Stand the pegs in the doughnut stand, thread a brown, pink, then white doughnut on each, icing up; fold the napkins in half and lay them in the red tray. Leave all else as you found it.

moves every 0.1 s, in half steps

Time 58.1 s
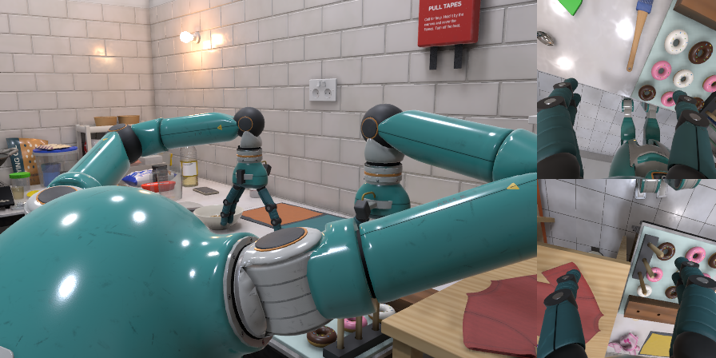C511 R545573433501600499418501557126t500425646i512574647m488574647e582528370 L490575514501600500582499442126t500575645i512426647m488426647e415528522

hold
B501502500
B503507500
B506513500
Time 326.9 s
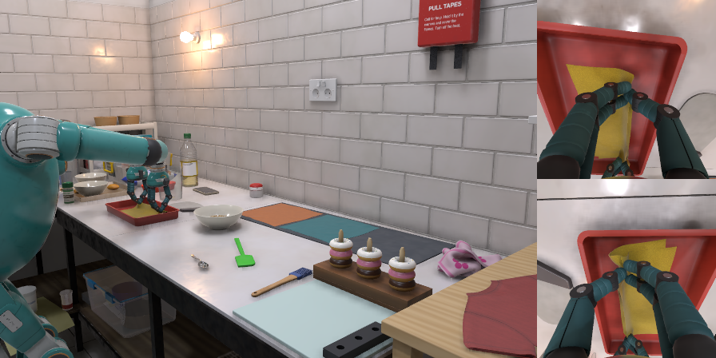C511 R395610690502600501424503435000t500492645i512504646m488505647e404545616 L366609727502600501576498565000t500505645i512498645m488495646e291536731

R506506502504500495500 L503504503503500497500
R505504504503500497500 L503504503
R505504504503500497500 L501504503503500497500
R505504504503500497500 L501506503503500497500
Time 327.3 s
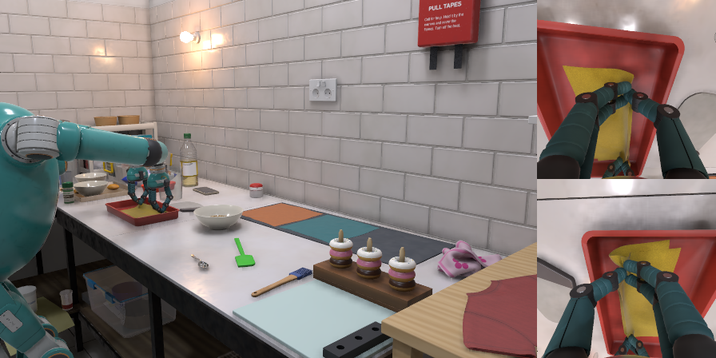C511 R396611691505600504424506435000t500492645i512504646m488505647e405545615 L367610727504600503576495565000t500505645i512498645m488495646e291537731

R506504502503500497500 L503506503503500497500
R505504504504500495500e504494499 L503504503
R505506504504500495500 L503504503501500496500
R505504504503500497500 L503504503503500497500
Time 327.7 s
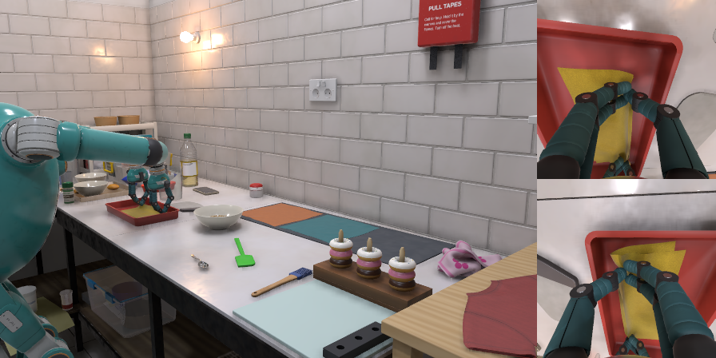C511 R398612692508599507425510435000t500492645i512504646m488505647e405545615 L367611728506600505576492565000t500505645i512498645m488496646e291537731

R505504504503500497500 L501504503503500497500
R506504502503502497500 L501504503
R506504502501502496500 L501504503501500498500
R504504501501500496500 L504502501503500499500
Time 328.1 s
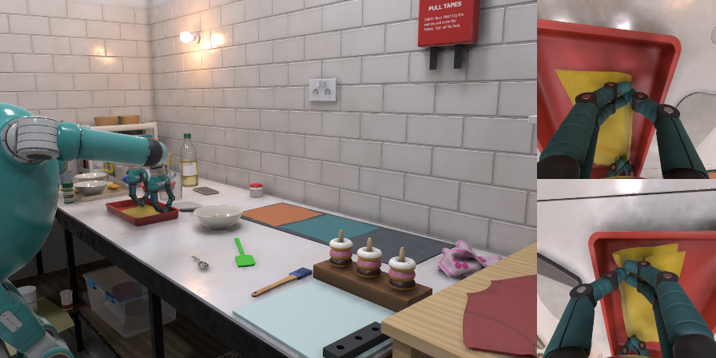C511 R399613693510599508425513436000t500492645i512504646m488505647e405545615 L368612728508600506576490565000t500505645i512498645m488496646e290538731

R502502501 L502502501
L500500500501500498500
hold
L499500502
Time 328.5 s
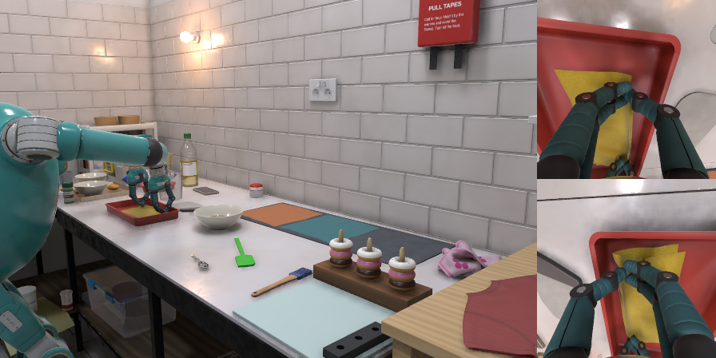C511 R399613693511599509425514435000t500492645i512504646m488505647e405545615 L368612728509599507575489565000t500505645i512498645m488496646e290538731

hold
hold
R499500497t500512494 L498500499t500489494i500507497
R497498497t500508496i500495497m500494496 L496498499t500494496i500502498m500505497
R495498496t500499499i500504499m500503498 L496496499t500504499i500493500m500496499
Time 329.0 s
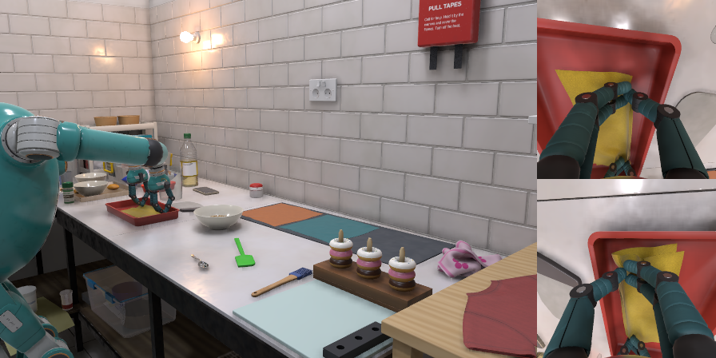C511 R398613693511599509425514436000t500492645i512504646m488505647e406545615 L368612728509599507575489565000t500504644i512499644m488495646e290538731

R495496496t500493500i500510500m500509499 Lt500511500i500487501m500490500
Rt500492501i500511501m500510500 L498498499t500512502m500490501
Ri500508501 Li500491502
L501500498i500496501
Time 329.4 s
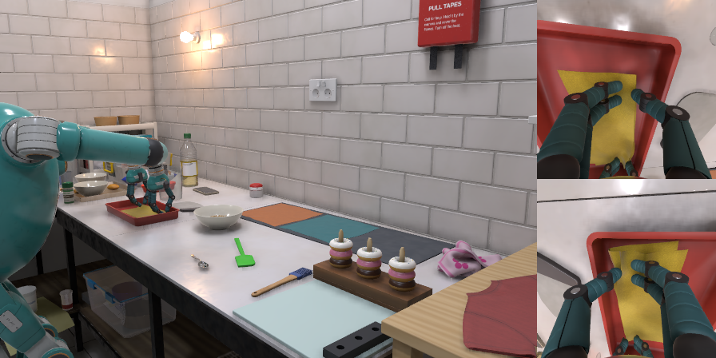C511 R398613692511599509425514436013t500484646i512515647m488515646e406545614 L367612728509599507575489565013t500515645i512486646m488486647e289537732

Rm500501500
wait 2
R500492500 L500492500
R498484499 L500484500499500502500
R498476499499500502500 L500476500
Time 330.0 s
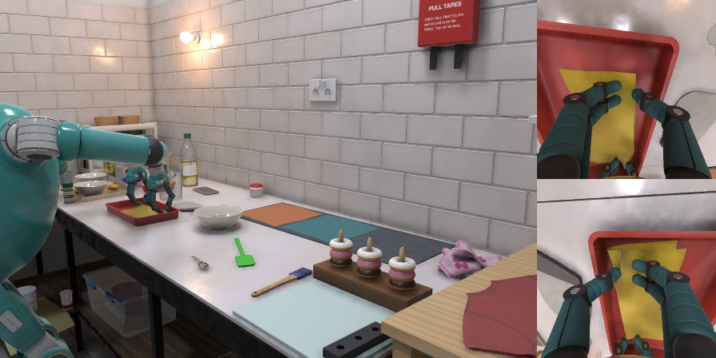C511 R398611692511599509425514436014t500484646i512515646m488515646e406544614 L367610728508599507575489565014t500516646i512485646m488485647e289536732

R496470499497500503500 L499472497
R495462496497500503500 L495464496497500501500
R494460494497500503500 L493458496
R489460490496500505500 L490458492497500503500
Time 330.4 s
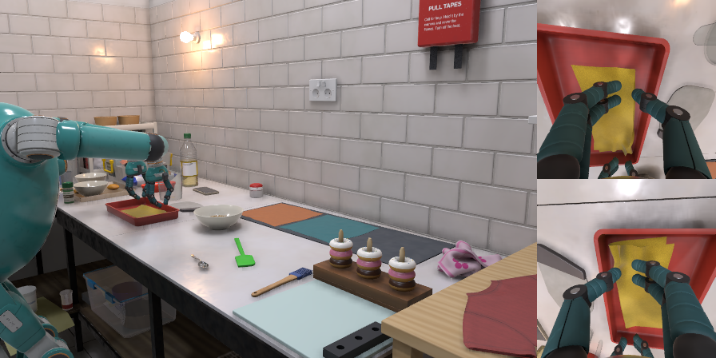C511 R396604691509599507425511435014t500484646i512515646m488515646e407541614 L366603727507600506576491565014t500516646i512485646m488485647e288533732

R487460489496500505500 L487462489496500505500
R484460486496500505500 L486462487496500505500
R482462485496500505500 L486460487496500505500
R482462485496500507500 L484462486496500505500
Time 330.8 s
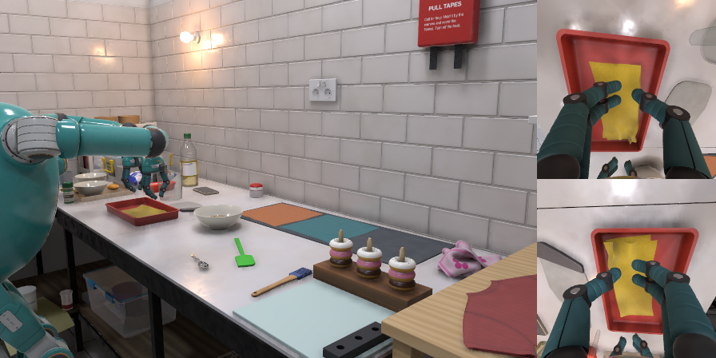C511 R393595688505600504424506435014t500484646i512515646m488515646e409537614 L363594725504600503576495565014t500516646i512485646m488485647e287529732

R484464486494500506500 L483464488496500505500
R483466488 L487466489
R487472489497500503500 L489472490497500503500
R491478490497500503500 L490478492
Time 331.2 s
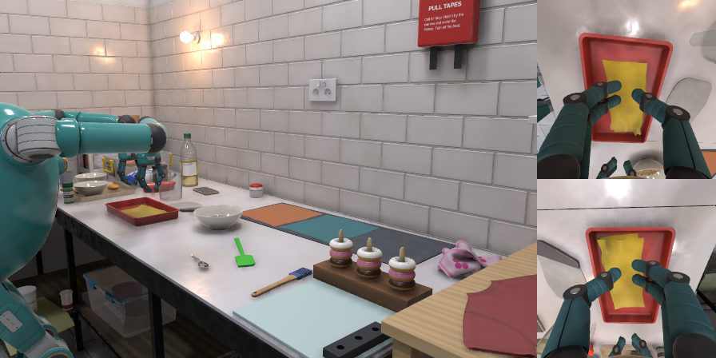C511 R390588686502600501424502435014t500484646i512515646m488515646e409534613 L360587722502600501576498565014t500516646i512485646m488485647e285526733

R492484493 L494484494499500504500
R495492496499500502500 L497492497
R500498500
hold
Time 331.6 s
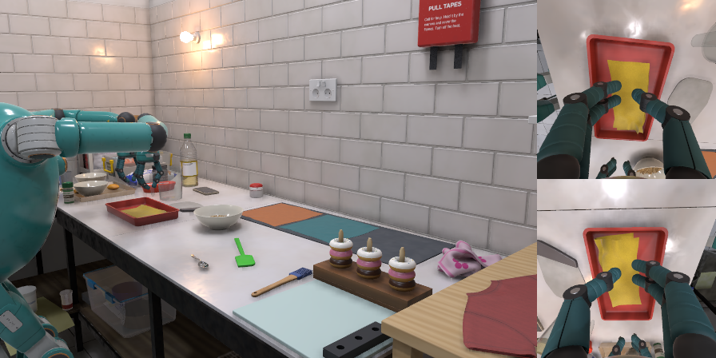C511 R388586685500600500424500435014t500484646i512515646m488515646e410533613 L359585721500600501576500565014t500516646i512485646m488485647e285525733

hold
hold
R510500495500498500500t500492500i500508500m500508500 L508500494498498499500t500508500i500492500m500492500e509494499
R522500491 L518500489499498497500
R536500487501498498500e517492480 L530500485501498498500
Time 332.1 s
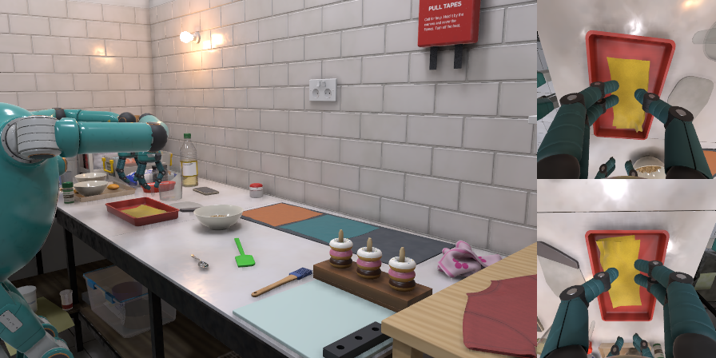C511 R391586684500600500424500434024t500478646i512520646m488520646e411533612 L361585720501600500575500566024t500521646i512480646m488480647e286524732

R546500482501496498500e522492474 L541500480501496498500
R559500476503494499500e526496467 L549502472501494496500
R568502472503494499500 L559502469501494496500
R577502471503494497500 L567500465499494496500
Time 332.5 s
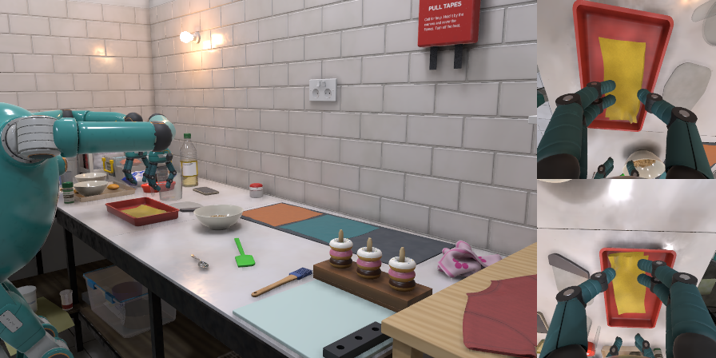C511 R403586679501600502427502432030t500476646i512523647m488523646e416532605 L371585715503600500573498568029t500524646i512477646m488477647e296526730

R580504468501494496500 L567502464499494496500
R583502467501494496500 L570500462500492494500
R582500469503492499500 L572500461502492494500
R580500468503492499500 L574502462502492494500
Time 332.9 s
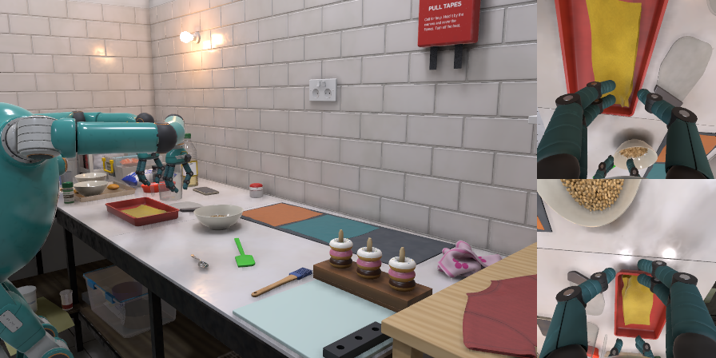C511 R421586672503600503431504428030t500476646i512523647m488523646e421532596 L386585707506600500569496572030t500524646i512477646m488477647e310528725

R580502468503494497500 L572502461500494494500
R580502468503494497500 L572502461500494494500
R583502467503494497500 L572500461500492494500
R582500469503492497500e511490472 L572500461500492494500
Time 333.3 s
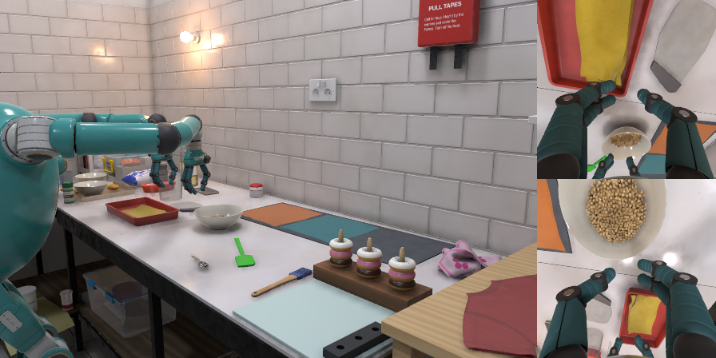C511 R438587665504600505434507425030t500476646i512523647m488523646e425532588 L402585698510600501565493576030t500524646i512477646m488477647e324529717

R582500469501492496500 L570502462502494494500
R578500469501494496500 L567500464502494494500
R573502470503494497500 L561500468499494496500
R563500475503496497500 L552500471499494496500
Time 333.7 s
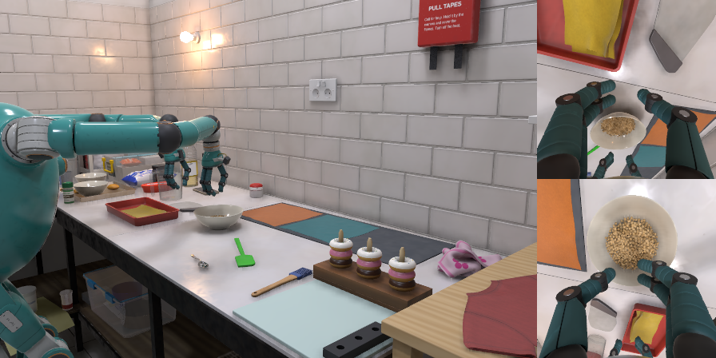C511 R455587659505600507439509422030t500476646i512523647m488523646e426531584 L417586690512599501561491579030t500524646i512477646m488477647e336529706

R551500479501496496500 L544502477501496496500
R539500486 L533500484501496496500
R527500490501498498500 L523500489
R514500496 L513500494
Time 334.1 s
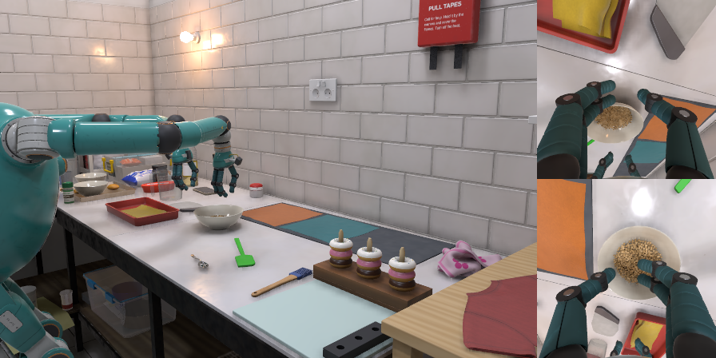C511 R464587655507599508441510420030t500476646i512523647m488523646e426531584 L424586686514599502558490581030t500524646i512477646m488477647e342529699

R505500497
hold
hold
hold
B507502496
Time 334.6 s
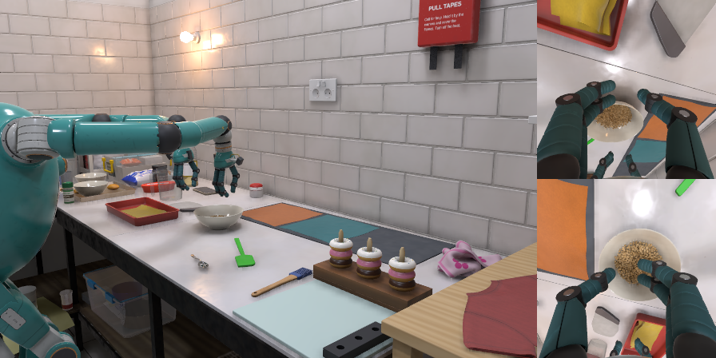C511 R465587655507599508441511420030t500476646i512523647m488523646e426531584 L425586686514599502558490580030t500524646i512477646m488477647e342529698

B518506490
B531510483
B542513477
B552516471
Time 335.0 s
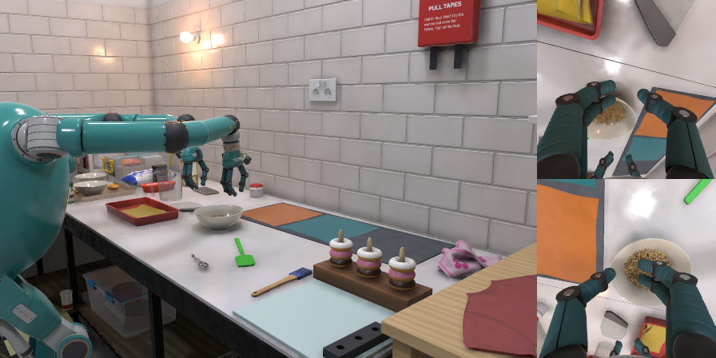C511 R472586657507599508438511422030t500476646i512523647m488523646e433531588 L433586689515599501561490578030t500524646i512477646m488477647e354529707

B558518468
B560518466
B560518467
B557517468
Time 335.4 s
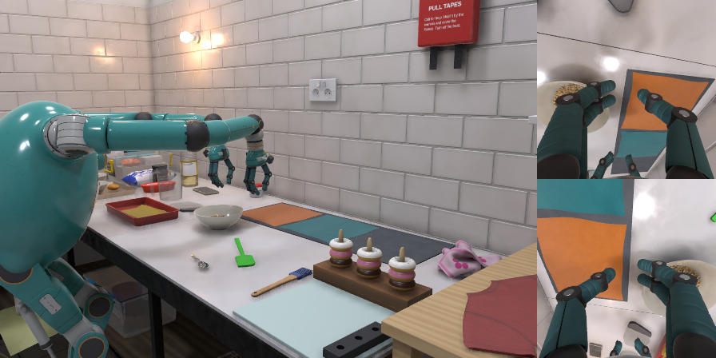C511 R495587661508599507430511430030t500476646i512523647m488523646e447531596 L460586698515599500569490571030t500524646i512477646m488477647e381529722

B551515471
B541513476
B531510483
B518506490
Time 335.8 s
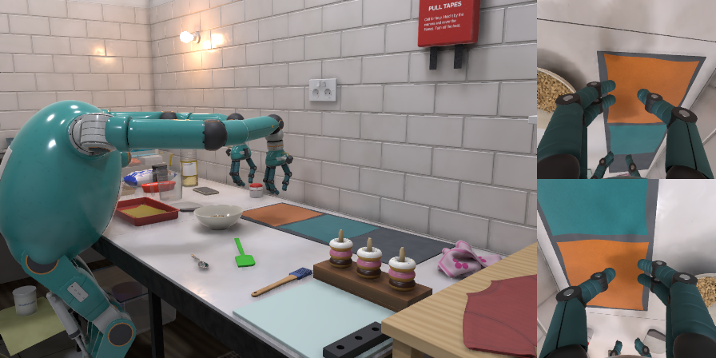C511 R511587663508599506425510435030t500476646i512523647m488523646e458531601 L479586702514599498575490566030t500524646i512477646m488477647e401529732

hold
hold
hold
hold
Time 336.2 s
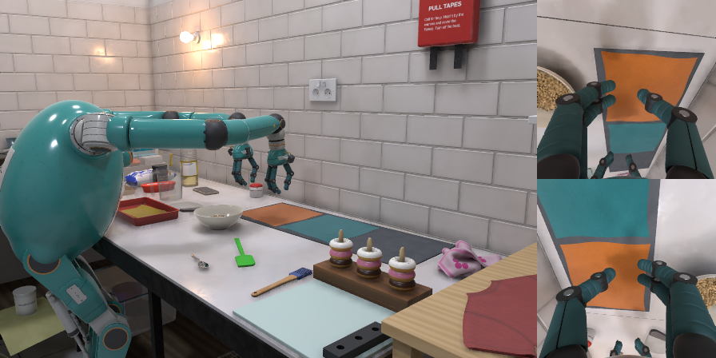C511 R512586662509599506424511435030t500476646i512523647m488523646e459531602 L480586701515599499575490565030t500524646i512477646m488477647e403529732

hold
hold
hold
hold
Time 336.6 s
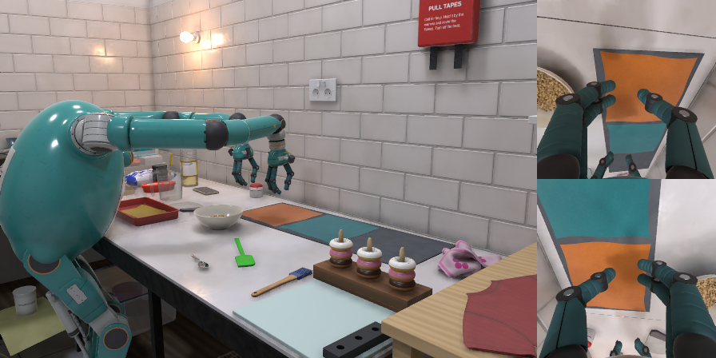C511 R512587663509599506424511435030t500476646i512523647m488523646e459531602 L480586702515599498575490565030t500524646i512477646m488477647e403529732

hold
R501512503 L501512503
R501524503 L501524503
R501536504 L501536504
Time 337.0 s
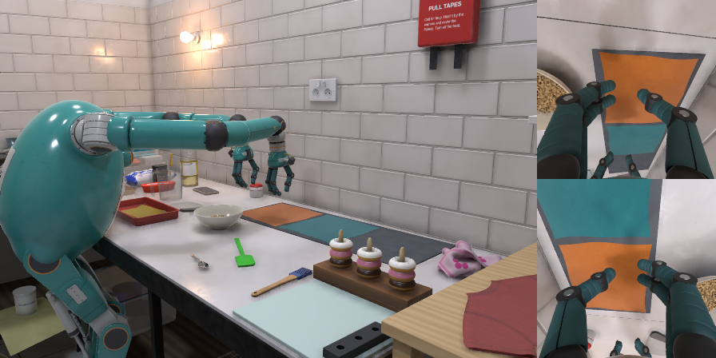C511 R512589663509599506424511435030t500476646i512523647m488523646e459532602 L480588702515599498575490565030t500524646i512477646m488477647e403531732

R502544507 L501542504
R501554509 L502552507
R502558507 L502558507
R501558509 L502558507
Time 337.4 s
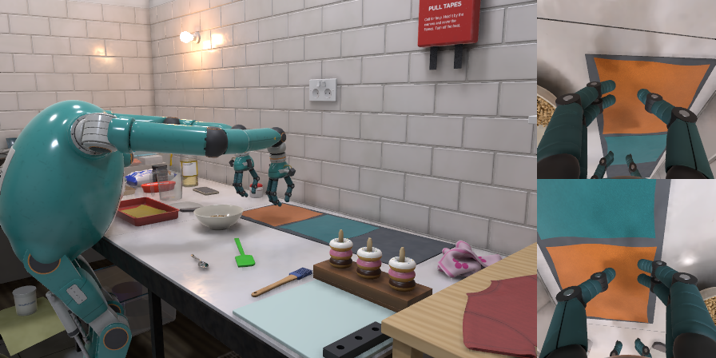C511 R512600665508599506425510435030t500476646i512523647m488523646e458538605 L481599704514599498575490565030t500524646i512477646m488477647e402536732

R504552508 L502552507
R502546507 L503544505
R503536505 L501536504
R501526504 L501526504
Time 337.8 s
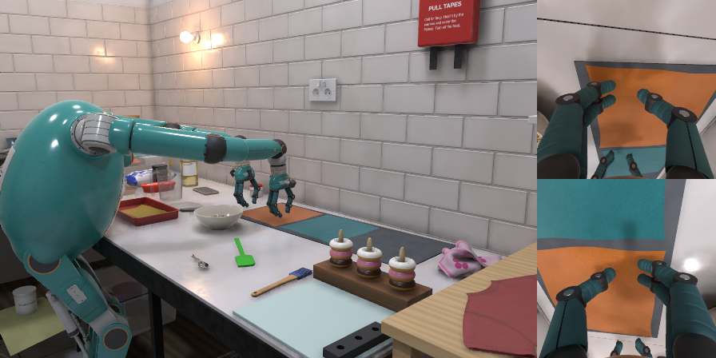C511 R513610666508599506425510435030t500476646i512523647m488523646e457543609 L481609705514599498575490566030t500524646i512477646m488477647e402541730

R499520502 L501518504
R499510502500498500500 L502510501
hold
hold
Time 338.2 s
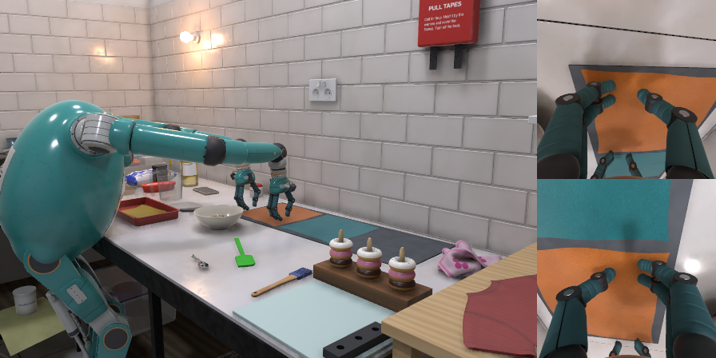C511 R513613666508599506425510435030t500476646i512523647m488523646e456544610 L481611705514599498575490566030t500524646i512477646m488477647e402543729

hold
R500506500 L498506499
R500510500 L500512500
R500514500 L500514500
R500512500 L500512500
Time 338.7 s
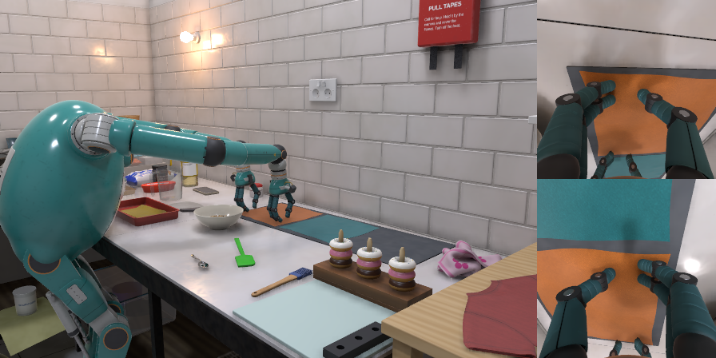C511 R513614666508599506425510435030t500476646i512523647m488523646e456545610 L481613705514599498575490566030t500524646i512477646m488477647e402544729

R500510500 L500510500
R500508500 L500506500
hold
Li500499501
hold
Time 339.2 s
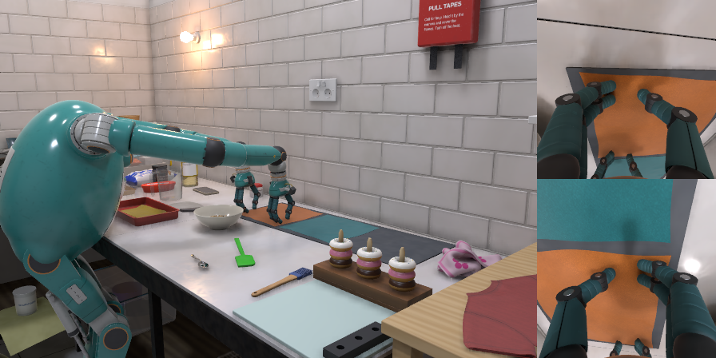C511 R513615666508599506425510435029t500476646i512523646m488522646e456546611 L481614705514599498575490566029t500524646i512478646m488477647e402544728

hold
R499504497i500501501 L498506499
R495506496m500501501 L495506496i500498502
R490506492 L491506495i500497502
R487506489 L486506491i500495502
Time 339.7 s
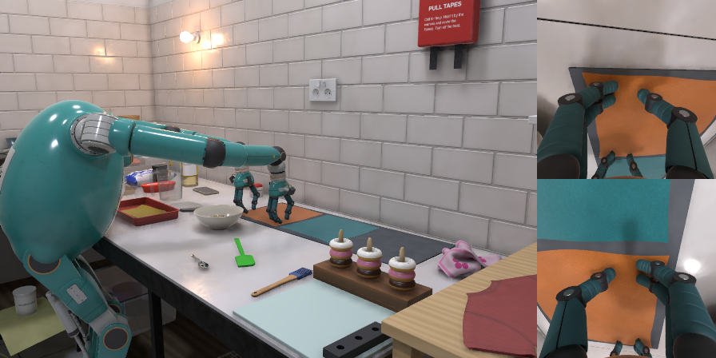C511 R512616666509599506425511435027t500476646i512520646m488520646e456546608 L480614704515599498575490566027t500524646i512482645m488477647e402544730

R482504483i500504502m500504501 L481506487i500493503
R479504480i500505502 L479506482i500490503
R477504480i500506502m500506502e505496461 L477506482i500489503m500499500
R475506479i500507502 L475506481i500487503
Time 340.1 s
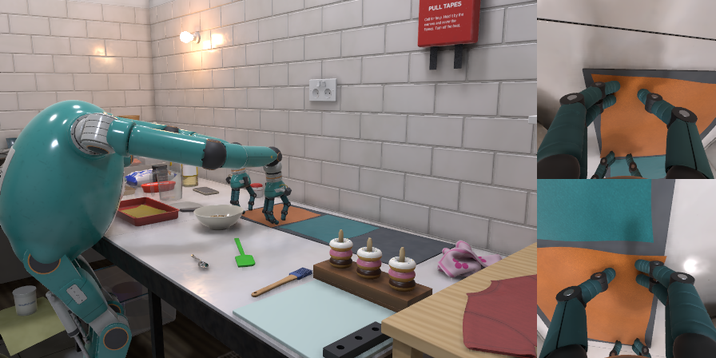C511 R508616663509599507425511435027t500476646i512519646m488521646e457546601 L477614701515599499575490566026t500524646i512483645m488478646e400544733

R475506479i500508502m500506502 L475506481i500486503m500498500
R475506479i500508502 L477506482i500485503m500499500
R477506480m500507502 L477506482i500484503
R477508480i500509502m500507501 L477508482i500484504
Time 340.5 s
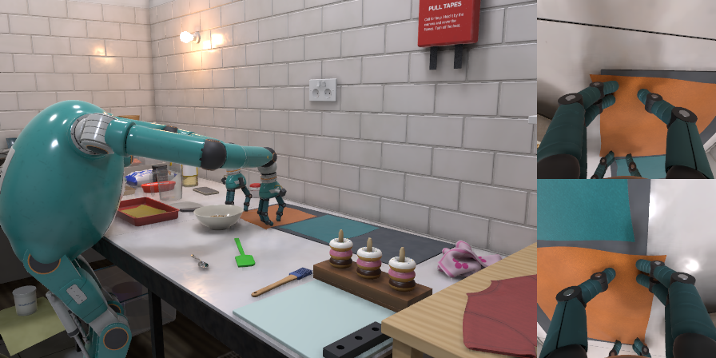C511 R504615660509599507425511435028t500476646i512521646m488521647e457545594 L473614698515599499575490566028t500524646i512481645m488477646e399544736

R477508480m500507501 L477510482i500484504
R479510482m500508501 L480510485i500483504
R485504489i500503500 L482510485i500482504
R491506490m500502500 L485510489i500480504
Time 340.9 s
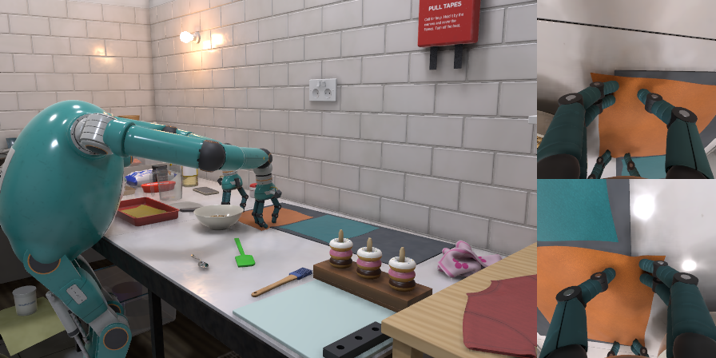C511 R500616656509599506425511435033t500476646i512525647m488526647e457545589 L469614695515599499575489566027t500524646i512482645m488477646e398545737

R496506494i500501500
Rm500501501
Rm500500501 Li500490502
Ri500501501 Li500492502
